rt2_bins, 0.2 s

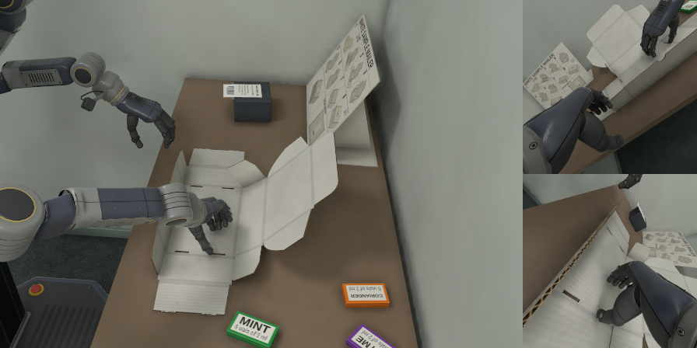R 546 -80 19, 32 2 -95, 3 100 3, 57, tips 15 11 124, 21 83 126, 4 83 125, -12 84 122, -27 86 110. L 365 175 86, 17 -1 -99, -98 7 -17, 57, tips 15 -11 124, 21 -83 125, 4 -83 125, -12 -84 122, -27 -83 111. Base. Camera 667 -942 895, -2 78 -62, 100 5 4

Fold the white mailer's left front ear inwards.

0 128 128 128 128 128 128 82 128 128 128 128 128 128 128 128 128 128 128 128 128 128 128 135 129 105 128 122 128 103 128 128 128 128 128 128 128 128 128 128 128 128 128 128 128 128 128 128
